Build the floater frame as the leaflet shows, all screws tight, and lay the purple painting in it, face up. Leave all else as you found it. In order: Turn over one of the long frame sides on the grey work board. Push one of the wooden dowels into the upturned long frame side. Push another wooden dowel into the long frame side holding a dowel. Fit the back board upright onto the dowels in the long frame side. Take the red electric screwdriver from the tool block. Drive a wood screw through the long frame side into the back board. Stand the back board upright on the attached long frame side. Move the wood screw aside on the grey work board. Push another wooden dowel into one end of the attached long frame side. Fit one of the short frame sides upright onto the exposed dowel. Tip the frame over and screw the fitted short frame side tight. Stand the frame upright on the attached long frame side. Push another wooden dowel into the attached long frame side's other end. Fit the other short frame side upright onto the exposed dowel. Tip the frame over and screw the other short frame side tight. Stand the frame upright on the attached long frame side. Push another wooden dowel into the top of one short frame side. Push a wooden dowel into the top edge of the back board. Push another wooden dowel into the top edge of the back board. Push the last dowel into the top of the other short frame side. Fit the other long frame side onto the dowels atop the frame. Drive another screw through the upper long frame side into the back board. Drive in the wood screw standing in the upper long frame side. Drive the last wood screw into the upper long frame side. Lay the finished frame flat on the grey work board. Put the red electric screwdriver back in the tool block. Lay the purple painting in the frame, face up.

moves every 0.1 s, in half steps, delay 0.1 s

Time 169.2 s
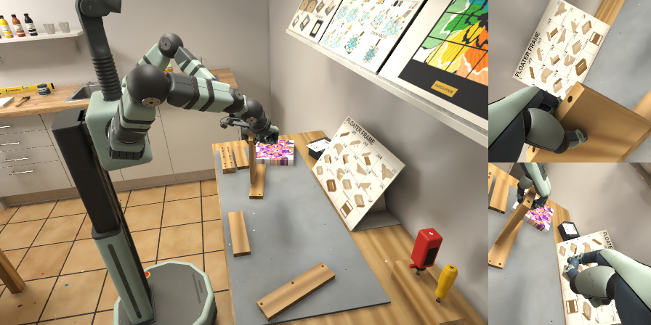C531 R510622473500600500560500580000t528565580i524589604m505534554r492532550e441545416 L500644531503600508401502512013t512475605i517449606m503448605r489448602e427549555

L496508502
L496508500t502484495
L496512500
L497516499
L497518499500500500500
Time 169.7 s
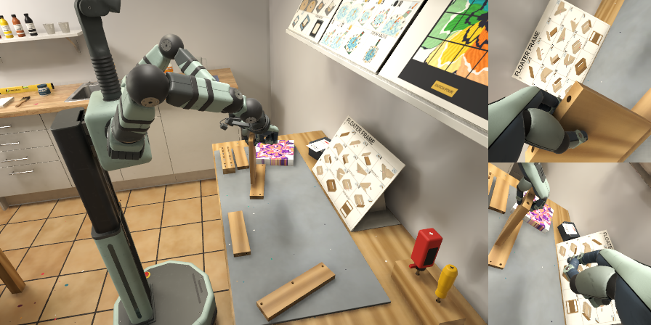C531 R510622473500600500560500580000t528565580i524589604m505534554r492532550e441545416 L500646531504600508401503512013t512475605i517450606m503449605r489448602e427550555

L498520501
L496520502
L496518502
L495518503
L496520502
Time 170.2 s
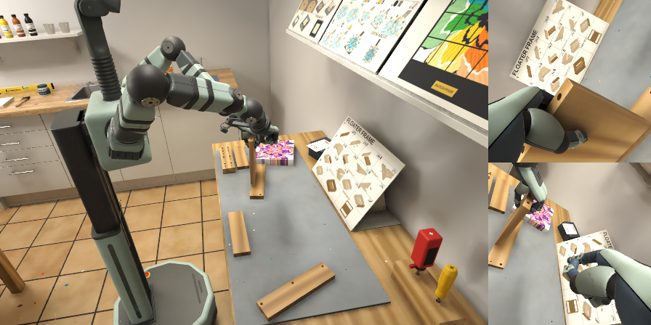C531 R510622473500600500560500580000t528565580i524589604m505534554r492532550e442545416 L500649531504600508401503512013t512475605i517450606m503449605r489449602e429551554

L496520502
L496518502t503483495m500502500
L496518502
L496520502
L496518502
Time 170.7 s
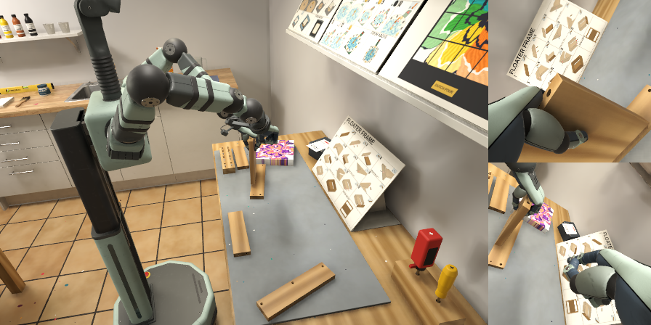C531 R510622473500600500560500580000t528565580i524589604m505534554r492532550e442545417 L500652531504600508401503512013t512475605i517450606m503449606r489449602e430553554

L496520500
L496522500e513520507
L498524501e515522510
L496526502e515524510
L496530502i500507497m500503498r500502500e515524508
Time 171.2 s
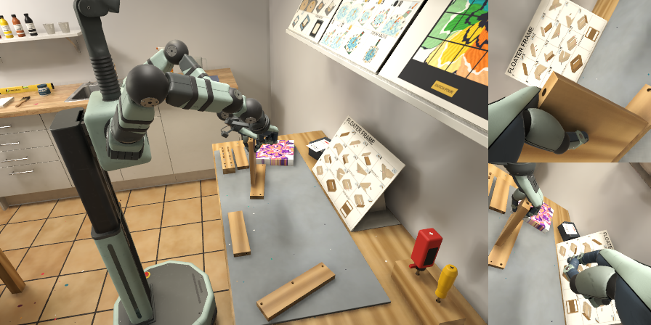C531 R510622473500600500560500580000t528565580i524589604m505534554r492532550e442545417 L500654531504600508401503511013t512476605i517451605m503450605r489449602e432555555

L495532503e514524504
L495536503e513524500
L494538501e514524497
L494542501t502480494r500502499
L492544502
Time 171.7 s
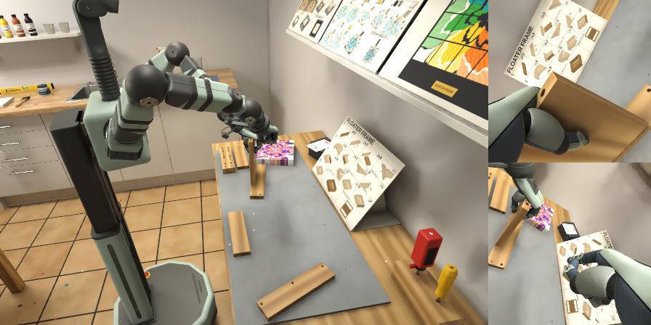C531 R509621473500600500560500580000t528565580i524589604m505534554r492532550e442545417 L500655531504600507401504511014t512478605i517453604m503451604r489451602e433557557

L502500504500500500500
L502498504
Li500507498
hold
hold
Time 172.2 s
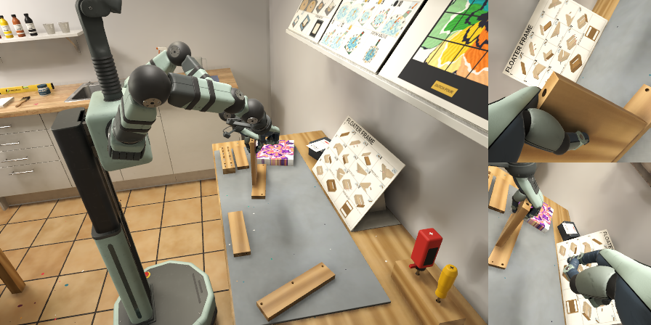C531 R511622473500600500560500580000t528565580i524589604m505534554r492532550e442545417 L501655531503600507401503511014t512478605i517452605m503451604r489451602e432557557

hold
hold
L498504501t501481494m500502499
L496510500
L496516500
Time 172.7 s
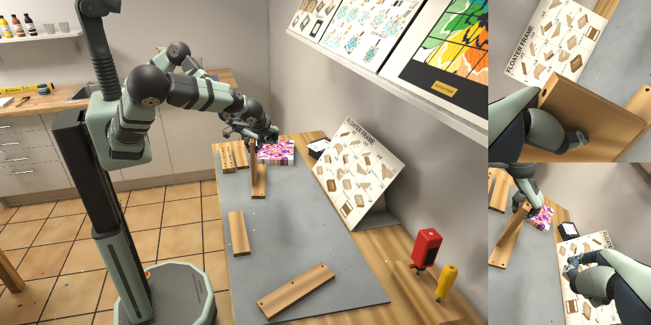C531 R510622473500600500560500580000t528565580i524589604m505534554r492532550e441545416 L501655531504600507401503511014t512478605i517452605m503451604r489451602e432557557

L496520500
L496526500
L494530501
L494532501
L494534501
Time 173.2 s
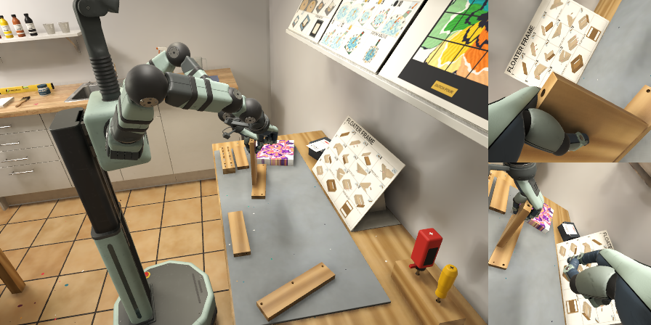C531 R509621473500600500560500580000t528565580i524589604m505534554r492532550e442545417 L501655531505600506401504510014t511479605i517453605m503452604r489452601e433558557

hold
L492534502t503479494i500505498
hold
hold
hold
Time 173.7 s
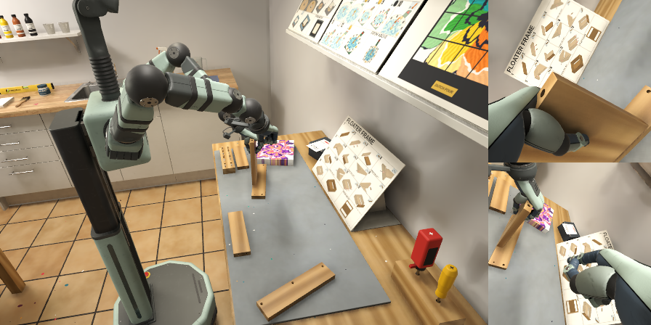C531 R509622473500600500560500580000t528565580i524589604m505534554r492532550e442545417 L502655531505600506401504510014t511479605i517453604m503452603r489452601e433558557

hold
L492532502t502484496i500504499
L492528502t501494499i500501500
L492526502t500501500i500499500m500499500r500499500
L490524503
L490520503i500499500m500498500r500498500
Lt500499500i500498500m500498500r500498500
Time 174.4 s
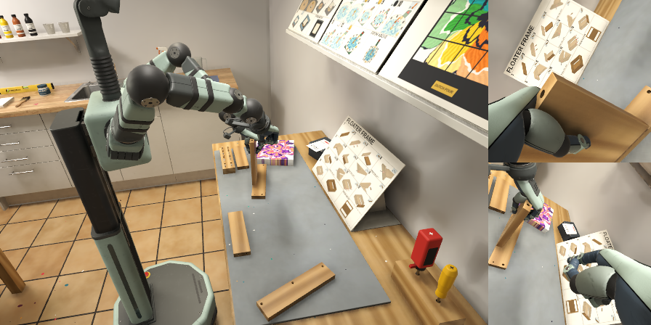C531 R510622473500600500560500580000t528565580i524589604m505534554r492532550e442545417 L502655531505600506401504511018t511482605i517453604m503451603r489452601e433558557

Lt500501499i500496500m500496500r500496500
Lt501504499i500491500m500492501r500491500
Lt501506499i500487501m500489502r500488501
Lt502505499i500488501m500490501r500489501
L490518503m500493501
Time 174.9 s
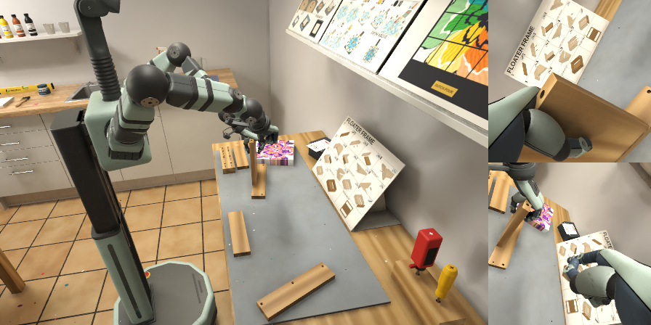C531 R510622473500600500560500580000t528565580i524589604m505534554r492532550e442545417 L502655531505600506401505511032t512487605i517442605m503442605r489441602e433558557

hold
L490512503t501500500
L492496502t501499500
L492476502
L495452503t500498500i501500500
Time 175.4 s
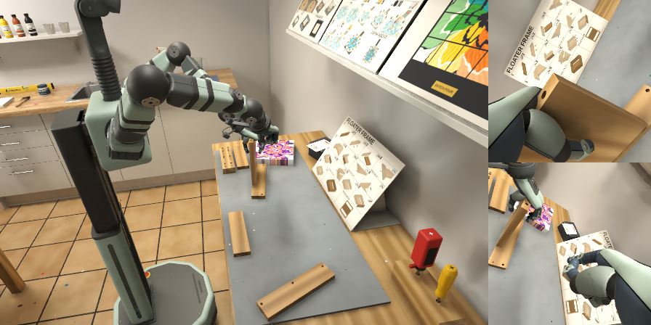C531 R510622473500600500560500580000t528565580i524589604m505534554r492532550e442545417 L501655531504600507401504511039t513488604i517437605m503437605r489436602e433557557

L495434503t499498500
L494430501t499497501
L496436500
L498450501
L499466503
